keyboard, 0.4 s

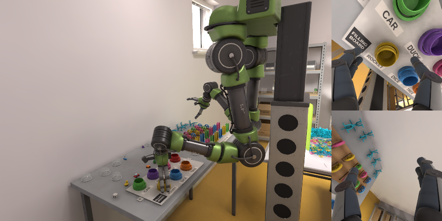R 182 308 1463, -56 43 71, -27 -90 34, 126, tips 0 -75 146, 12 74 147, -12 74 147. L -42 489 806, 0 100 0, -14 0 99, 110, tips 0 64 146, 12 -62 147, -12 -63 147. Base. Camera 532, -1 21 98, 100 6 0

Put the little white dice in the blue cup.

L> a6 r19 s1 x32 thumb 0 -15 0 index 0 16 -2 middle 0 15 -1
